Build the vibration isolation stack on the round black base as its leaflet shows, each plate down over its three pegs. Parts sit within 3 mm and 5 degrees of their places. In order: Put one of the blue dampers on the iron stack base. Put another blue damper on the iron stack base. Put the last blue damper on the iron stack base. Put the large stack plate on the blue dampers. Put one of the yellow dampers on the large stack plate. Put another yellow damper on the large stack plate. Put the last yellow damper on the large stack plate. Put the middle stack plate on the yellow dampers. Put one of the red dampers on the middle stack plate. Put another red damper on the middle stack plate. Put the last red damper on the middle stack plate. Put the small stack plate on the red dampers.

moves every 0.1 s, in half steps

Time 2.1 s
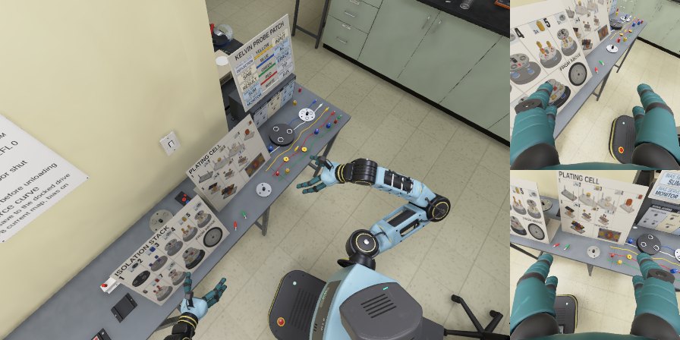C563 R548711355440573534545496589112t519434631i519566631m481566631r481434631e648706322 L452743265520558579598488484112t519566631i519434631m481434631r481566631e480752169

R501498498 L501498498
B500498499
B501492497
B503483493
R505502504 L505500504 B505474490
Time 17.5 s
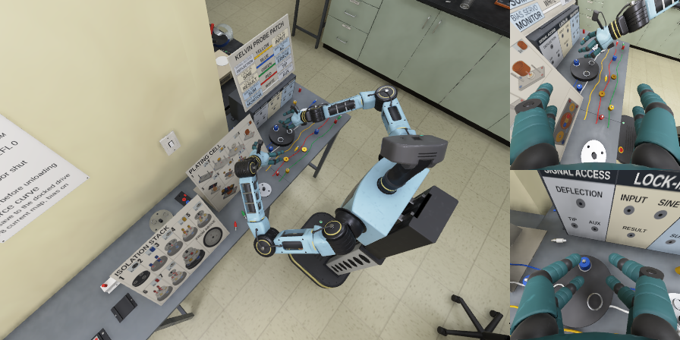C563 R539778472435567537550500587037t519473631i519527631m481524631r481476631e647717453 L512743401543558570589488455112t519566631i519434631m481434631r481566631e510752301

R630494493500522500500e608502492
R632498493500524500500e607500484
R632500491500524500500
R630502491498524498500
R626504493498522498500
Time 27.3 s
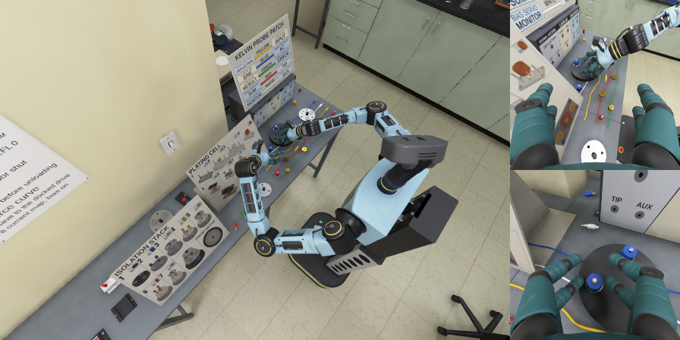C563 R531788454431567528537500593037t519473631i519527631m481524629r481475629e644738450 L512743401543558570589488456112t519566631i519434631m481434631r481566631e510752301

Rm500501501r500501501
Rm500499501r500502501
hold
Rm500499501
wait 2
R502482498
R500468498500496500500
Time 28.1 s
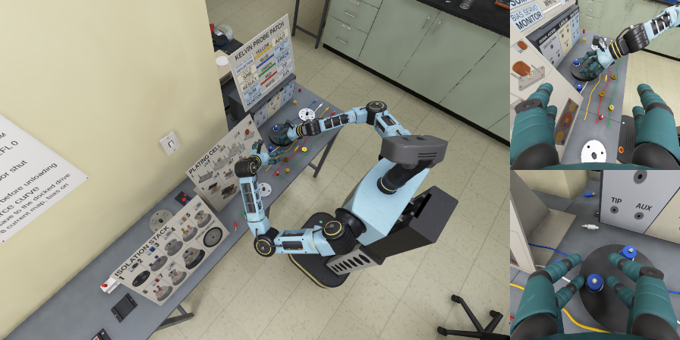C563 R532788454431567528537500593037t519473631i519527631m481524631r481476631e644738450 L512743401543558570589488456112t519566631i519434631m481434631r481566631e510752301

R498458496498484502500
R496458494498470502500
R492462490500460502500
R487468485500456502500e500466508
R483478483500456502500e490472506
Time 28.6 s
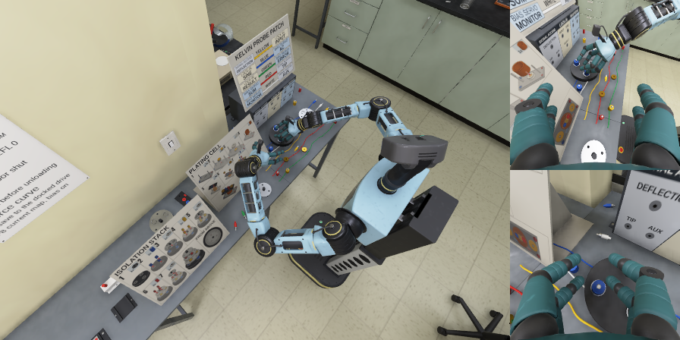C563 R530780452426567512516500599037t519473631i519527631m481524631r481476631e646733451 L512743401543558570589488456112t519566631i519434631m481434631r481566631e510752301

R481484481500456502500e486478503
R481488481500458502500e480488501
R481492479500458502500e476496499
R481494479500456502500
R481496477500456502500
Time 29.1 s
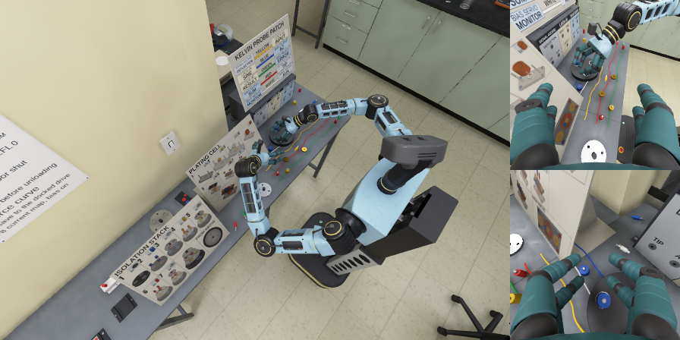C563 R525778447426566488484500599037t519473631i519527631m481524631r481476631e642730452 L512743401543558570589488456112t519566631i519434631m481434631r481566631e510752301

R481498477498456502500
R481498477498456502500
R481502477500456502500
R479502475500456502500
R477508475500456502500
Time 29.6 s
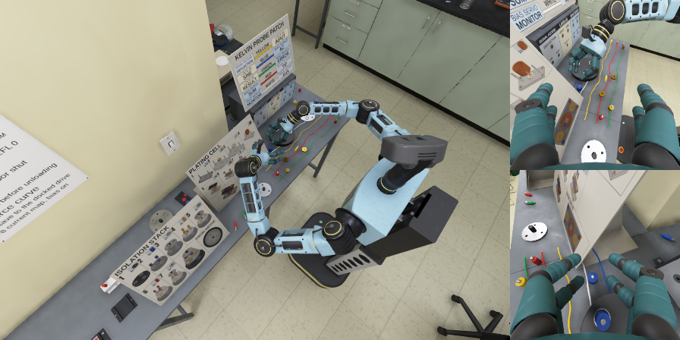C563 R520778442435565461449501586037t519473631i519527631m481524631r481476631e633735449 L512743401543558570589488456112t519566631i519434631m481434631r481566631e510752301

R479514477500458502500
R485524481500466502500
R494528488500474502500
R500522494
hold
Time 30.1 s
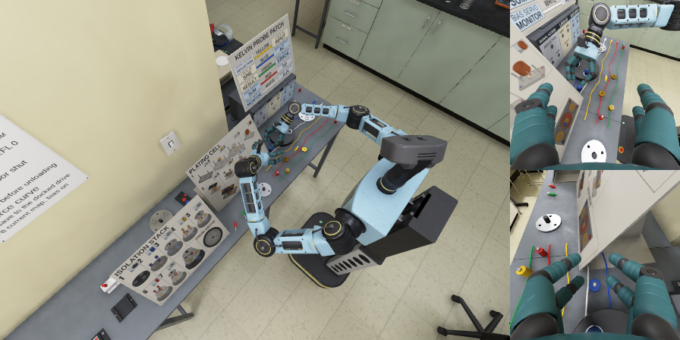C563 R518783439444564448432501573037t519473631i519527631m481524631r481476631e622738444 L512743401543558570589488456112t519566631i519434631m481434631r481566631e510752301

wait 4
R502498498
hold
hold
R502510498
R502524498
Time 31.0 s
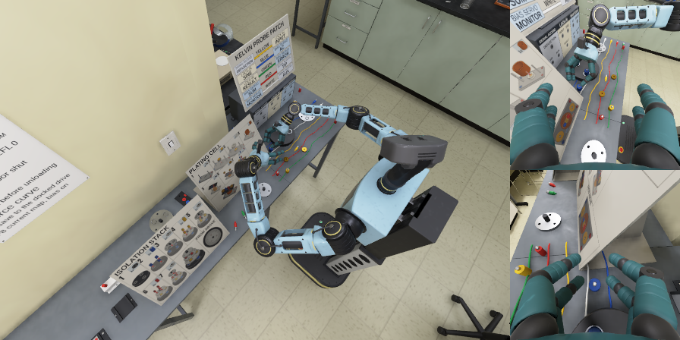C563 R518783439444564448432500574037t519473631i519527631m481524631r481476631e621739444 L512743401543558570589488456112t519566631i519434631m481434631r481566631e510752301

R502536498
R502538498
R502536498
R502534496
R502526498e488504492
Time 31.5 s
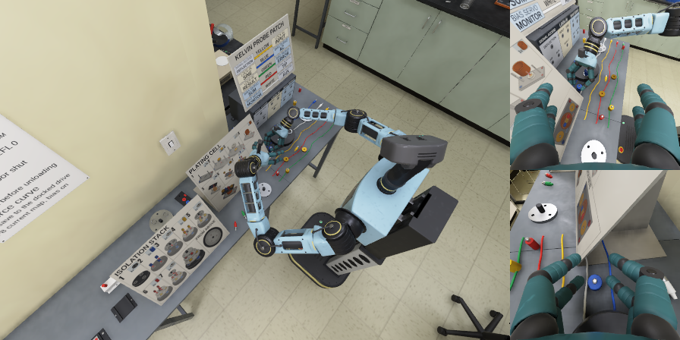C563 R518792438444564448432500573037t519473631i519527631m481524631r481476631e620742442 L512743401543558570589488456112t519566631i519434631m481434631r481566631e510752301

R502520498
hold
R504504498
hold
hold
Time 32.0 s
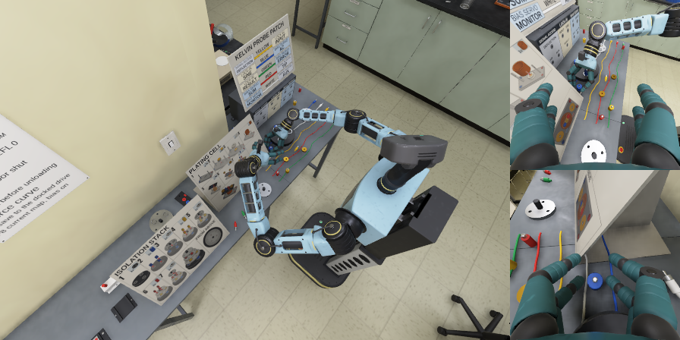C563 R518794438444564448432500573037t519473631i519527631m481524631r481476631e619743441 L512743401543558570589488456112t519566631i519434631m481434631r481566631e510752301

hold
Rm500493500r500508500
Rm500486497r500514496
Rm500486496r500514496
Rm500486495r500514495
Rm500486495r500514495
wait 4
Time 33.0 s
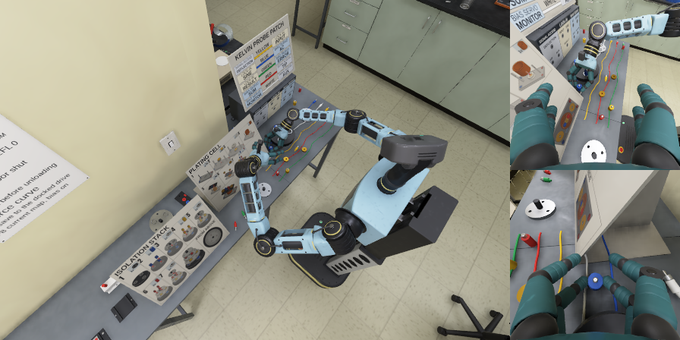C563 R518794438444564448432500574037t519473631i519527631m481518630r481483630e619743441 L512743401543558570589488456112t519566631i519434631m481434631r481566631e510752301

R502484498
R502468500
R506448502500504500500
R512436506500510500500
R523434517500524500500
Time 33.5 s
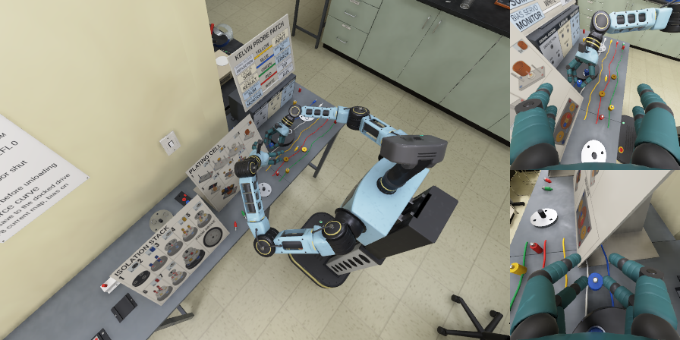C563 R519786439442564450435500576037t519473631i519527631m481518630r481483630e623740444 L512743401543558570589488456112t519566631i519434631m481434631r481566631e510752301

R533440527500534500500
R539450534500542502500
R541460534500544502500
R541468534500544500500e571468521
R541472532500544500500e565466517
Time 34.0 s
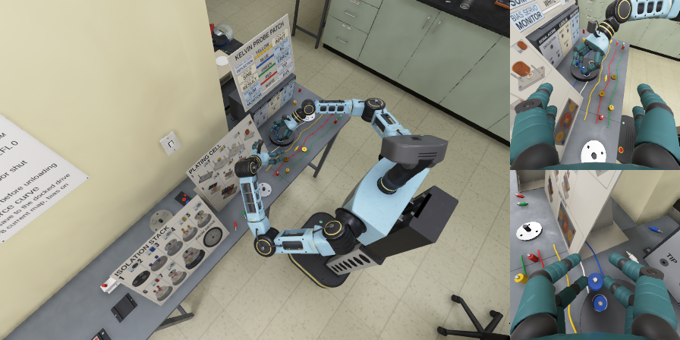C563 R526776447429564472463500593037t519473631i519527631m481518630r481483630e640734451 L512743401543558570589488456112t519566631i519434631m481434631r481566631e510752301

R541478530498544500500e560466512
R541480530498544500500e558468508
R543482528498544500500e550468506
R545484526500544500500
R547486524500544500500
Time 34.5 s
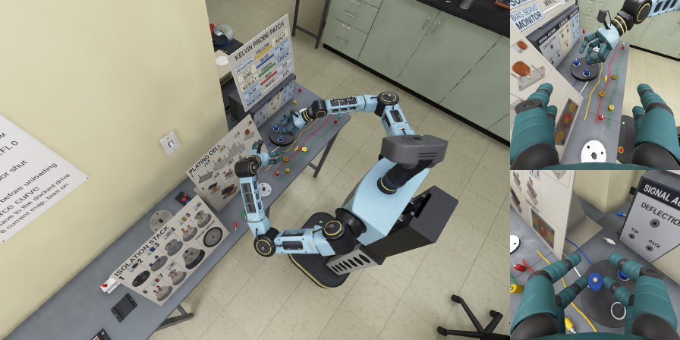C563 R535772455424564497496500600037t519473631i519527631m481518630r481483630e652726453 L512743401543558570589488456112t519566631i519434631m481434631r481566631e510752301

R547490522500544500500
R549492522500546500500
R551496522500546500500
R555500522500546500500
R557508522500546500500
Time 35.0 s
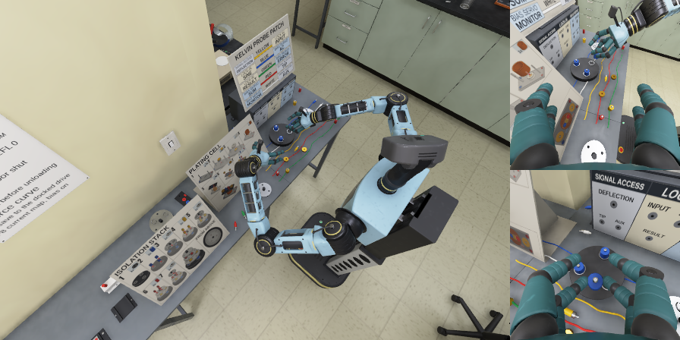C563 R547772460427564523530500596037t519473631i519527631m481518630r481483630e662726451 L512743401543558570589488456112t519566631i519434631m481434631r481566631e510752301

R551524520500544500500
R541540514500538500500
R526546509500526500500
R514542503500514500500
R504526498
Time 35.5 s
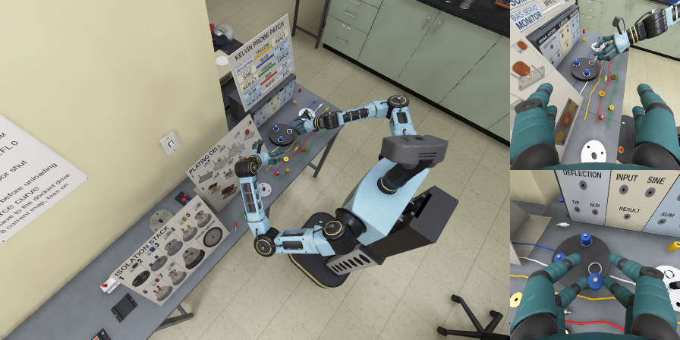C563 R554779464433564537549500587037t519473631i519527631m481518630r481483630e665729450 L512743401543558570589488456112t519566631i519434631m481434631r481566631e510752301

hold
R502502498502502500500
hold
hold
R500498498
hold
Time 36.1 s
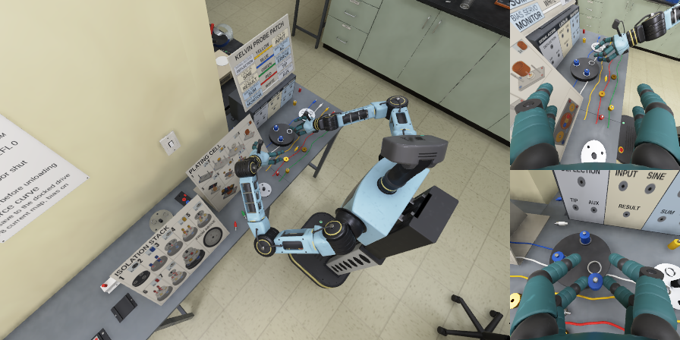C563 R554781464434564539550500586037t519473631i519527631m481518630r481483630e665730450 L512743401543558570589488456112t519566631i519434631m481434631r481566631e510752301

hold
hold
R490500504
R480502511e478500505
R467502517e466502507
R463504518e462502506
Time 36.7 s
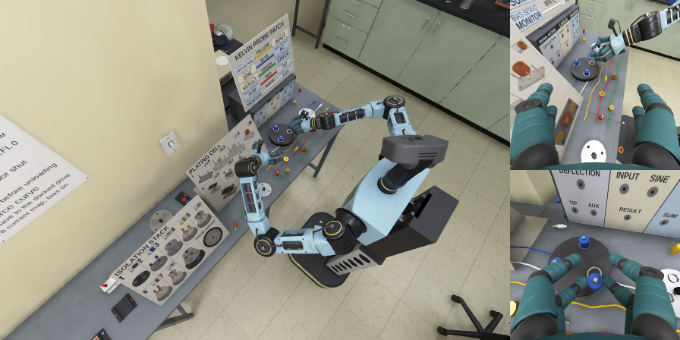C563 R550781466434564539550500586037t519473631i519527631m481518630r481483630e662730451 L512743401543558570589488456112t519566631i519434631m481434631r481566631e510752301

R467512515
R476518511
R486520505
R494520502
R500518500
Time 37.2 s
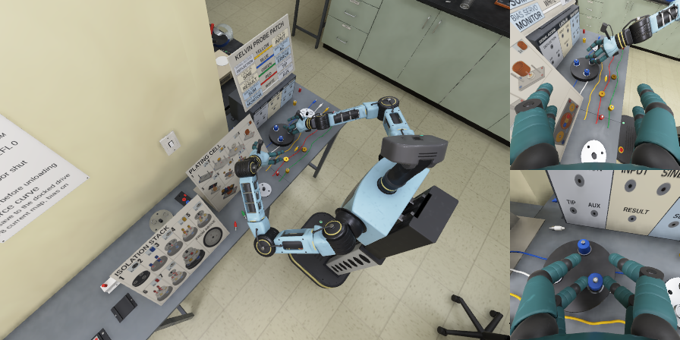C563 R545786468434564539550500586037t519473631i519527631m481518630r481483630e656732451 L512743401543558570589488456112t519566631i519434631m481434631r481566631e510752301

R502516498
R502512498
R500510498
R500506498
hold
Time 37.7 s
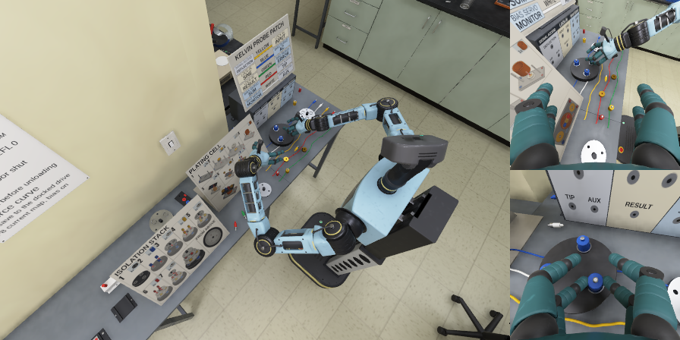C563 R545788468434564539550500586037t519473631i519527631m481518630r481483630e656734451 L512743401543558570589488456112t519566631i519434631m481434631r481566631e510752301

R502500498
hold
hold
Rm500509500r500492500
Rm500508499r500493499
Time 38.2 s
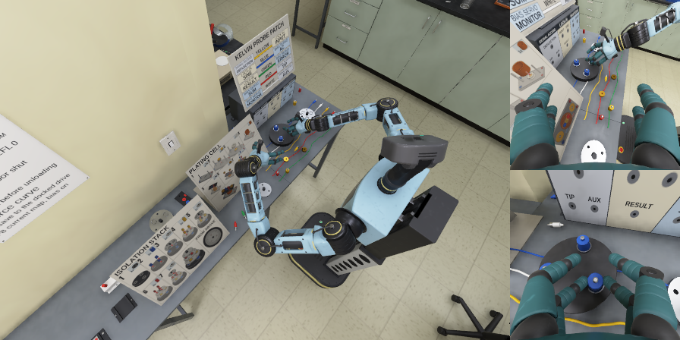C563 R545788468434564539550500586037t519473631i519527631m481520630r481481630e656734451 L512743401543558570589488456112t519566631i519434631m481434631r481566631e510752301

hold
Rm500505500r500493500
Rm500501501r500497501
Rm500499501r500499502
Rr500501502
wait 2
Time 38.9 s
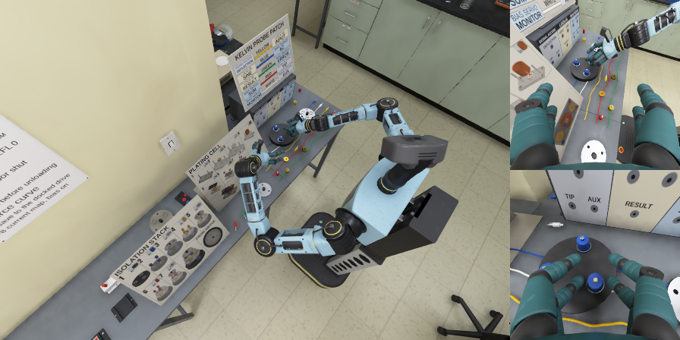C563 R545788468434564539550500586037t519473631i519527631m481524631r481475631e656734451 L512743401543558570589488456112t519566631i519434631m481434631r481566631e510752301

R502482498r500501500 L495500482500496500500
R502464496 L485500463500490502500
R502442492500498500500 L476502441500480504500
R501428480500496498500 L469504425500472504500
R502428452498488492500e502466506 L464504414498464504500
